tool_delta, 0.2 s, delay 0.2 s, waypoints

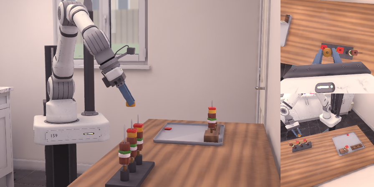R -33 190 1337, 50 87 0, -2 1 -100, 32. Base. Camera 432, 0 12 99, 100 0 0

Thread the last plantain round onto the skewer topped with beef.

R463601489494500509499 B500500500
